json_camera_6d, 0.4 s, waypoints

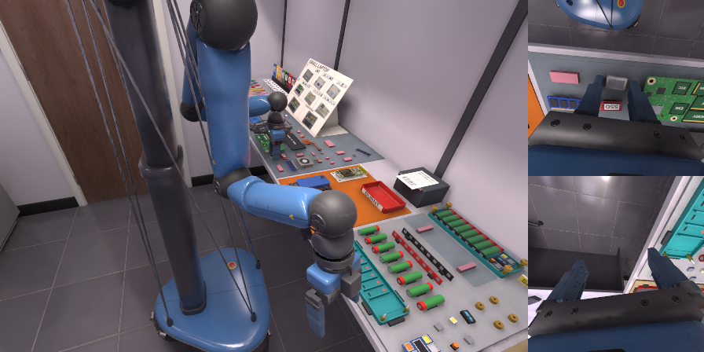R 139 261 522, 13 90 41, 78 -35 52, 94. L 42 -91 1110, -3 81 59, -23 -58 78, 40. Base. Camera 602, 3 -81 -59
{"right": {"position": [0.139, 0.261, 0.522], "rotation": [-0.616, -0.251, 0.747, 0.777, -0.351, 0.522], "gripper": 0.094}, "left": {"position": [0.042, -0.091, 1.110], "rotation": [-0.972, 0.112, -0.207, -0.233, -0.578, 0.782], "gripper": 0.040}, "base": [0.000, 0.000, 0.000]}

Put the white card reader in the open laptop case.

{"right": {"position": [0.139, 0.261, 0.522], "rotation": [-0.616, -0.251, 0.747, 0.777, -0.351, 0.522], "gripper": 0.094}, "left": {"position": [0.042, -0.090, 1.111], "rotation": [-0.972, 0.113, -0.206, -0.233, -0.578, 0.782], "gripper": 0.027}, "base": [0.000, 0.000, 0.000]}
